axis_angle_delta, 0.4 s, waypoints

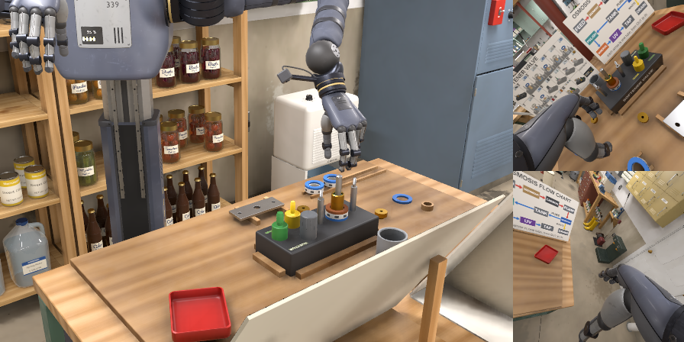R 507 -4 1224, 0 0 -100, 100 0 0, 96, tips 15 -12 123, 21 106 124, 4 106 125, -13 107 122, -28 104 102. L 351 514 968, 0 0 -100, -93 -37 0, 55, tips 15 -12 124, 23 -82 125, 6 -82 125, -10 -40 63, -21 -39 57. Base. Camera 1510 294 1445, -92 4 -40, 4 100 0

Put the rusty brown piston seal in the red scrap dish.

right position: 0.0 -0.1 0.0; thumb: 0.0 0.0 0.0
left position: 13.1 -1.9 5.4; rotation: -0.01 -0.02 -1.00 16.7; gripper: 5.5; thumb: 0.0 0.0 0.0; index: 0.0 0.0 0.0; middle: 0.0 0.0 0.0; ring: 0.0 0.0 0.3; little: 0.0 0.0 0.3
base: 0.0 0.0 0.0
